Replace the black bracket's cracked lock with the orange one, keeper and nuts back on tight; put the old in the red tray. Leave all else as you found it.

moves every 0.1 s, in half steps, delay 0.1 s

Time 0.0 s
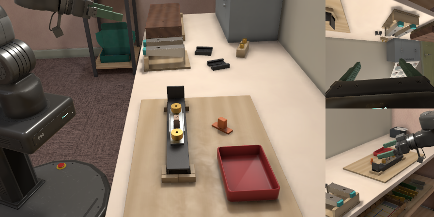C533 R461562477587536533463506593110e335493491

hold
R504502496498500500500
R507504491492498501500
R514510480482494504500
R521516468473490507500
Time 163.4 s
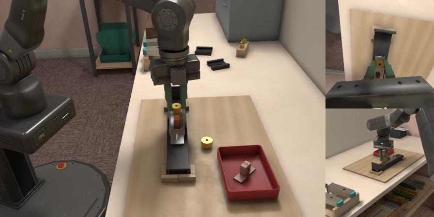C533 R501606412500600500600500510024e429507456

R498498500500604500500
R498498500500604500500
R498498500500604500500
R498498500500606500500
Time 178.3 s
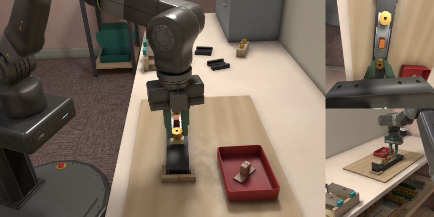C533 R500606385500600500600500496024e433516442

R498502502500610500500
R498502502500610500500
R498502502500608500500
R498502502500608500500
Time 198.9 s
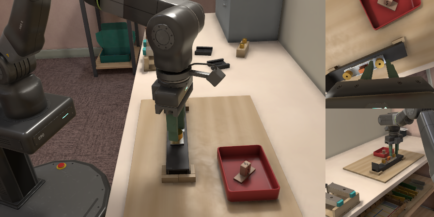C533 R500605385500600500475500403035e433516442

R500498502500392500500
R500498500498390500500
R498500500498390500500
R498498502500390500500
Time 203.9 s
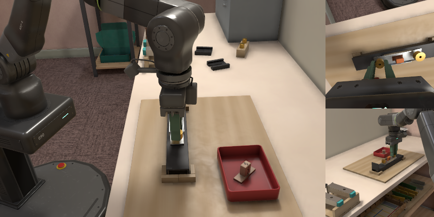C533 R500606385500600500525500597024e433516441

hold
hold
R498500500500500500511
hold
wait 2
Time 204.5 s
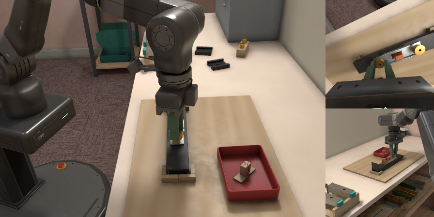C533 R500606385500600500531500595024e433516441

hold
hold
R500498502500494500500
R500496502500472500500
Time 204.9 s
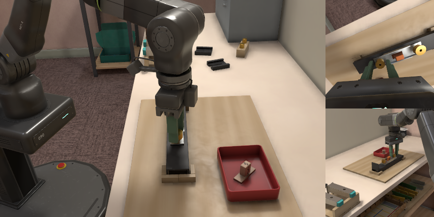C533 R500606384500600500530500595035e433516441

R498496502500446500500
R498496502500420500500
R498496502500400500500
R498496500500392500500
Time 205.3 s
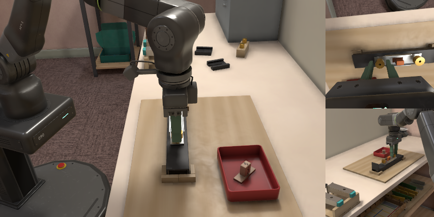C533 R500605385500600500493500600035e433516441

R498496500500390498500
R498498502500390498500
R498498502500390500500
R500498502500390500500
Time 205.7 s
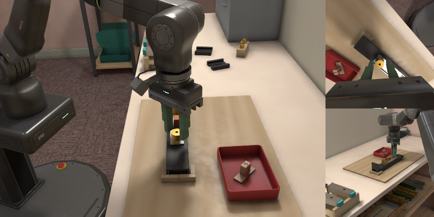C533 R500605385500600500421500562035e433516442

R500500500500392500500
R498500500500392500500
R498498502500390500500
R498498502500390500500
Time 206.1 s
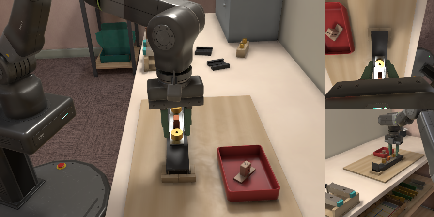C533 R500605384500600500401500484035e433516441

R498498502500390500500
R498498500500390500500
R498498500500390500500
R498498502500390500500
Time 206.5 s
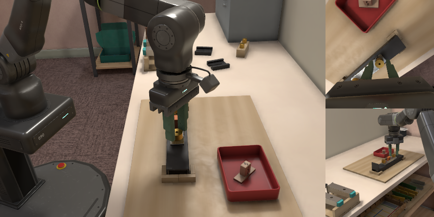C533 R500605385500600500446500416035e433516441

R500498502500390500500
R500498502500392498500
R498500500500392498500
R498498500500390500500
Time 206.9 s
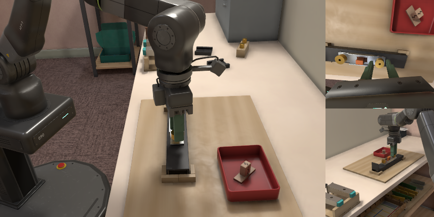C533 R500605385500600500536500407035e433516441

R498500502500390500500
R498500502500390500500
R498498500498390500500
R498500500500390498500
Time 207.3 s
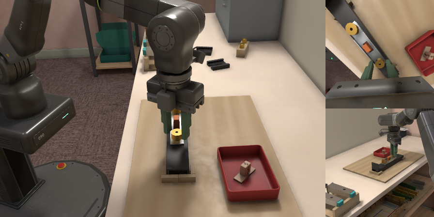C533 R500605385500600501589500455035e433516441

R498500502500394500500
R498500502500410500500
R500500502500432500500
R500500500500462500500
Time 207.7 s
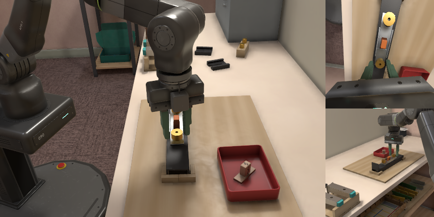C533 R500606385500600500595500530035e433516441

hold
R498498502
hold
hold
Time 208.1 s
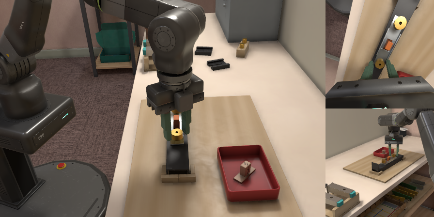C533 R500606385500600500589500546035e433516441

hold
R498498500500500498465
hold
hold
hold
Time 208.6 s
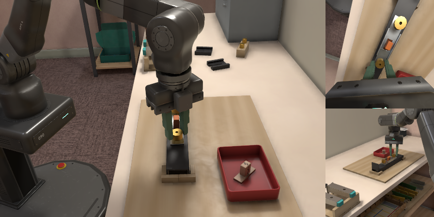C533 R500606385501600500589499546024e433516441

hold
hold
R498498502500506500500
R498498502500520500500
R498498502500546500500
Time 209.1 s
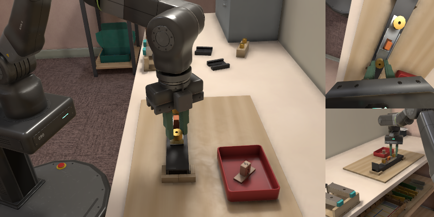C533 R500606384500600500591499542024e433516441

R498498502500576500500
R498498502500596500500
R498500502500604500500
R498500502500604502500
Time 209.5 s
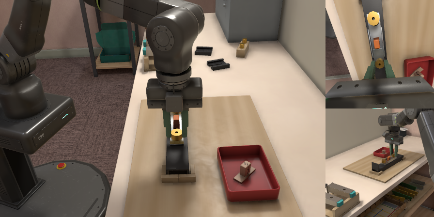C533 R500606384501600500599499483024e433516442

R498500502500604502500
R498500502500604500500
R498500502500604500500
R498500502500606500500
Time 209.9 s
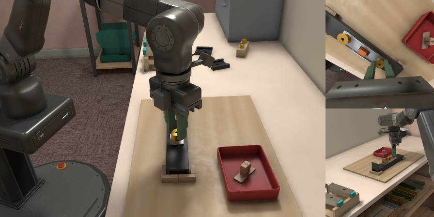C533 R500606385500600500549500413024e433516442

R498500502502606500500
R498500502502604500500
R498500502502604500500
R498500502502604500500
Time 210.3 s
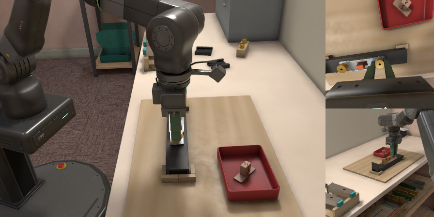C533 R500606385500600500481500402024e433516442

R498500502500604500500
R498500502500604500500
R498500502500606500500
R498500502500606500500
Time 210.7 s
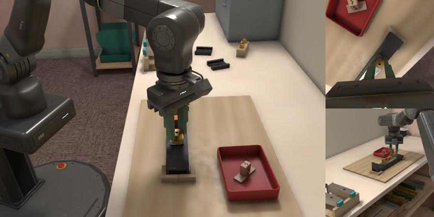C533 R500606385500600500411500454024e433516442

R498500502500604500500
R498500502500604500500
R498500502500604500500
R498500502500604500500
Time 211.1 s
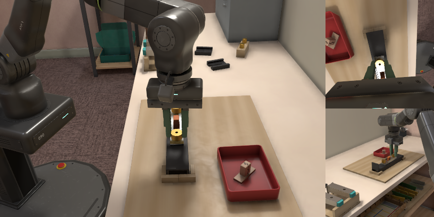C533 R500606385500600500405500531024e433516441

R498500502500604500500
R498500502500604500500
R498500502500606500500
R498500502500598500500
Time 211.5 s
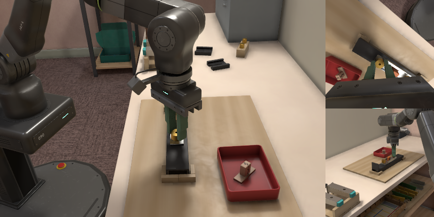C533 R500606385500600500447500585024e433516441

R498500502500582500500
R498500502500570500500
R498500502500560500500
R498500502500550500500
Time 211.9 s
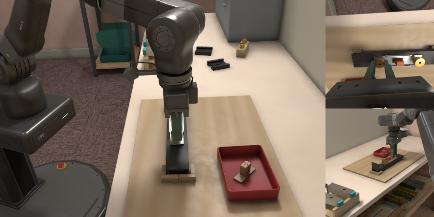C533 R500606385500600500504500600024e433516441

R498500502500540500500
R498500502500528500500
hold
hold
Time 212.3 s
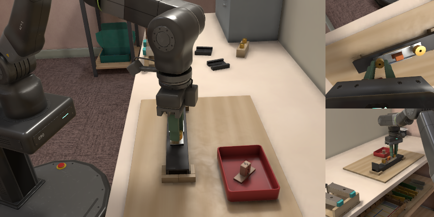C533 R500606385500600500530500595024e433516441

hold
R498500502500500500511
hold
hold
hold
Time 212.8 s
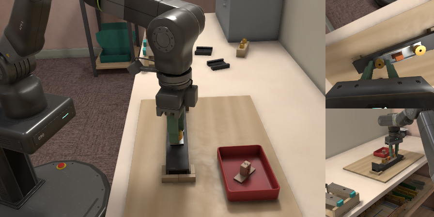C533 R500606385500600500531500595035e433516441

R500496500500490500500
R500496500500474500500
R498496502500446500500
R498494502500416500500
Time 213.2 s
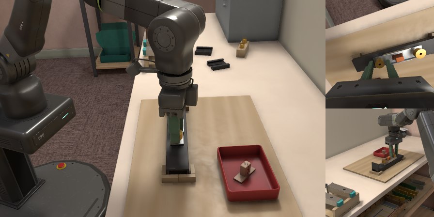C533 R500606385500600501516500599035e433516441

R498496500500398498500
R498498500500392498500
R498498502500390500500
R500498502500390500500
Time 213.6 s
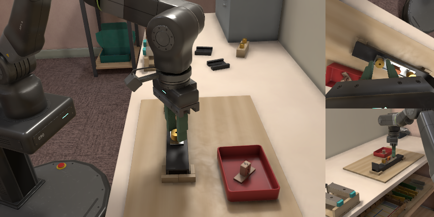C533 R500605385500600500443500582035e433516441

R500500502500406500500
R498500500500434500500
R498498500500462500500
R498498500500484500500
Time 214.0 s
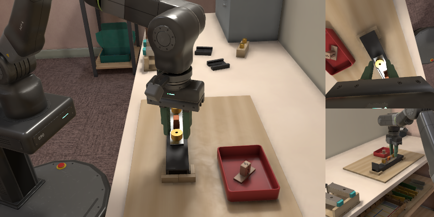C533 R500606385500600500405500532035e433516441

hold
hold
R498498502500500500465
hold
hold
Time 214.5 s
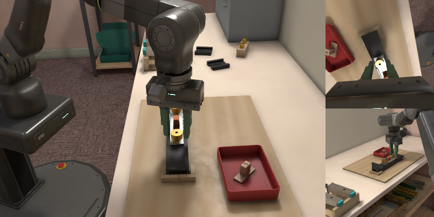C533 R500606385500600500405500530035e433516441

hold
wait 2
R498498502500504500500
R498498502500520500500
R498498502500538500500
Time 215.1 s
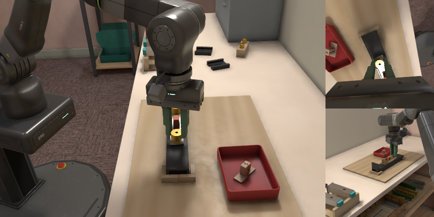C533 R500606385500600500406500533024e433516441

R498498502500546500500
R498498502500544500500
R498498502500528500500
hold
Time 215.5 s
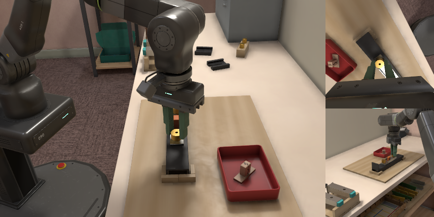C533 R500606385500600501419500559024e433516441

hold
R498498500500504500526
hold
hold
hold
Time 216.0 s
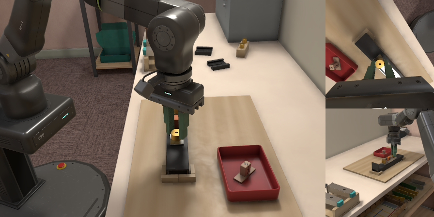C533 R500606385500600501420500560024e433516441

hold
hold
hold
R498492502
R498484504498498498500
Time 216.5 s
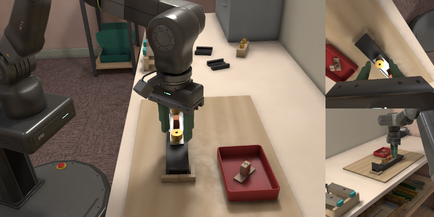C533 R500606385500600501421500561050e433516441

R493472513495496494500
R486462522495492490500
R478456537490488485500
R471456547486484481500
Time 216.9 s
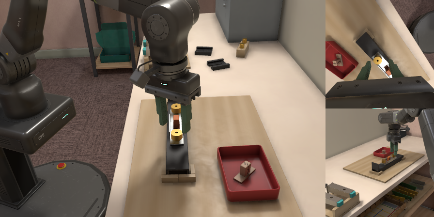C533 R498600387504600498419504558050e429511445

R468456554484480480500
R468456554484480480500
R470458554484480480500
R471462547484482482500
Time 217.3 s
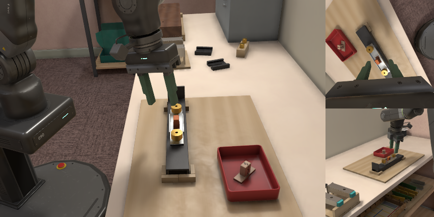C533 R492591398520597488414523545050e412498457

R478472535489488487500
R486484522493494493500
R493492511496496496500
hold
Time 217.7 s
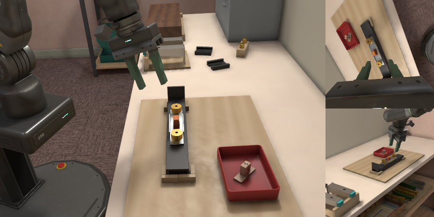C533 R487585406531593481413536534050e400492465

hold
R500500500
hold
hold
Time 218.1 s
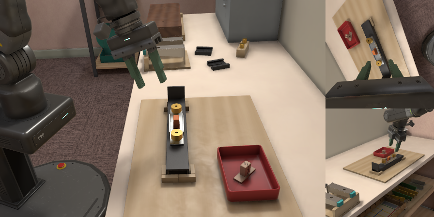C533 R487584406532593481413536533050e399492465

hold
hold
hold
hold
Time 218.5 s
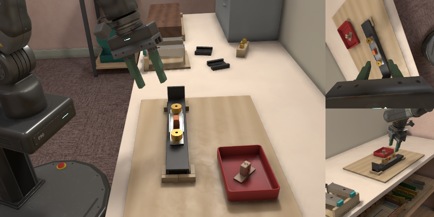C533 R487584406532593481413536533050e399492465

hold
hold
hold
hold
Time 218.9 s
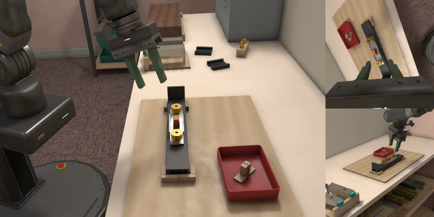C533 R487584406532593481413536533050e399492465

done
